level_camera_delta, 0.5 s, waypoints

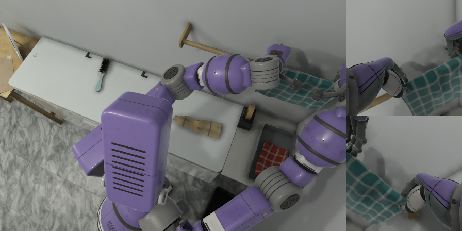R 468 663 342, 25 96 15, 39 -24 89, 17, tips 15 31 125, 22 63 127, 4 62 127, -12 55 122. L 300 661 416, 28 95 14, -39 25 -89, 13, tips 15 -32 124, 21 -59 125, 3 -62 127, -12 -60 122. Base. Camera 1965, -8 93 36, 100 8 0

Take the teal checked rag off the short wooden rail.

R500498498499500500483t501514496i499489496m500494498r500499500 L500498498500500500487t500491498i500505499m501506497r500501499 B500500500
